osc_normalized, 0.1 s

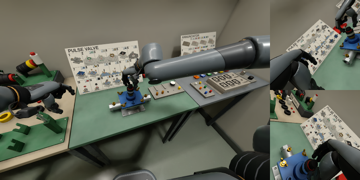R 515 -43 183, 2 -3 -100, 77 63 -1, 38, tips 16 19 124, 26 74 124, 6 74 124, -13 40 66. L 418 241 220, 19 -5 -98, -95 24 -20, 46, tips 17 -4 124, 27 -89 125, 6 -44 75, -13 -40 66. Base. Head -8 45. Camera 130 -12 533, 70 -10 -71, -14 -99 0

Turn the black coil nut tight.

[0.007, -0.004, -0.002, -0.005, -0.004, 0.218, 0.21, 0.000, 0.000, 0.000, 0.000, 0.000, 0.000, 0.000, 0.000, 0.000, 0.000, 0.000, 0.000, 0.000, 0.000, 0.000, 0.000, 0.000, 0.000, 0.03, 0.000, 0.000, 0.000, 0.000, 0.000, 0.000, 0.000, 0.000, 0.000, 0.000, 0.000, 0.000, 0.000, 0.000, 0.000, 0.000, 0.000]
